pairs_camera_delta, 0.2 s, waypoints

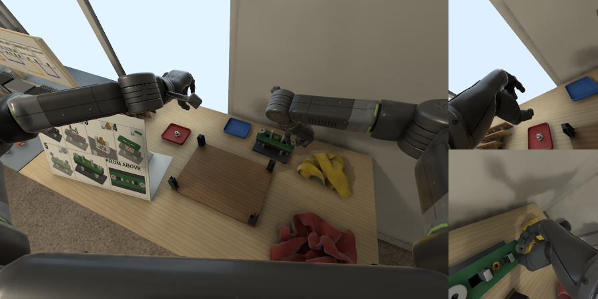R 258 -28 657, 0 56 83, 100 -7 5, 18, tips 11 31 123, 24 64 125, 7 64 125, -10 40 62, -21 39 56. L -111 -163 561, 8 23 97, -24 95 -21, 26, tips 15 -18 125, 15 -75 126, 6 -43 74, -10 -40 66, -21 -39 60. Base. Head 2 55. Camera 624, 0 -56 -83

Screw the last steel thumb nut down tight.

R: position x=-1 y=-1 z=+0 rotation rx=-0.1 ry=+4.0 rz=+5.7 grip=-14 thumb thumb_x=+7 thumb_y=+10 thumb_z=-2 index index_x=-1 index_y=-5 index_z=-1 middle middle_x=+0 middle_y=-5 middle_z=-2 ring ring_x=+0 ring_y=+0 ring_z=-3 little little_x=+0 little_y=+1 little_z=-2 | L: position x=+0 y=+0 z=-1 rotation rx=+0.2 ry=+0.0 rz=+0.0 grip=+1 thumb thumb_x=+0 thumb_y=+0 thumb_z=+0 middle middle_x=+0 middle_y=+0 middle_z=-1 ring ring_x=+0 ring_y=+0 ring_z=-1 little little_x=+0 little_y=+0 little_z=+0 | base forward=+0 left=+0 turn_left=+0.0
